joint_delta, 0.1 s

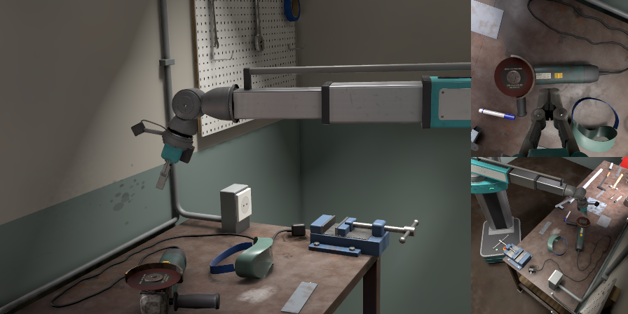R joints -59 175 170 4 -67 -11, 498 783 268, 14 37 -92, 94 -34 1, 0. Torso joints 747. Camera -863 996 618, 94 -27 -21, -28 -96 -4

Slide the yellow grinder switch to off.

R500499499502508499500 T472
